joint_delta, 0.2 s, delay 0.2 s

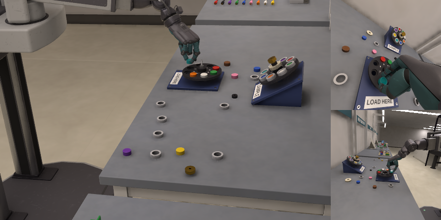R joints -6 80 38 -25 -52 44, 661 20 81, -1 0 -100, 89 -46 -1, 17, tips 15 30 122, 23 62 123, 6 63 123, -8 29 72, -18 31 64. Torso joints 708. Base. Camera 1008 -1847 831, -21 87 -45, 98 20 -7

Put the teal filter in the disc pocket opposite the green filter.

R506485502488518510485t500505498i500499500m500497499r500500499l501500501 B500500500
